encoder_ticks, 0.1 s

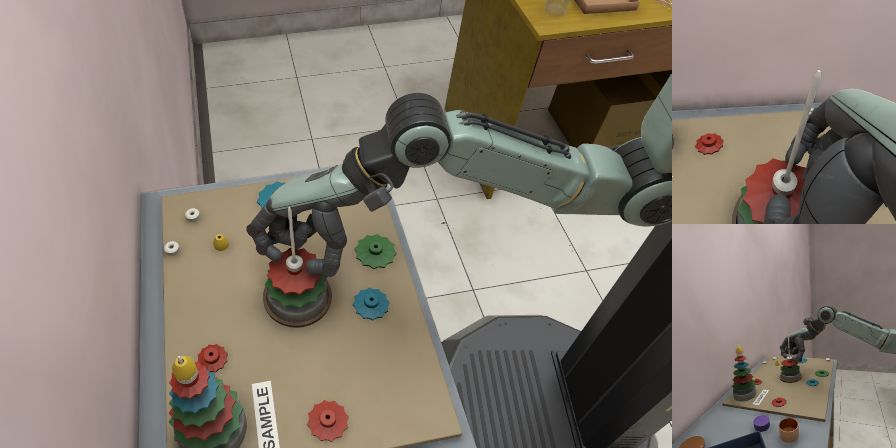R joints -1 -5 119 5 -70 32, 569 66 97, 16 39 -90, 92 -38 0, 21, tips 22 28 129, 23 84 131, 8 53 86, -14 49 78. Torso joints 757. Camera 518 529 782, -1 -62 -79, -100 2 0
2037,1993,3397,2100,1251,2413,21,22,28,129,23,84,131,8,53,86,-14,49,78,757

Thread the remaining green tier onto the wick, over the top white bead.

2075,1984,3415,2140,1235,2361,21,22,28,129,23,84,131,7,52,89,-14,49,79,757
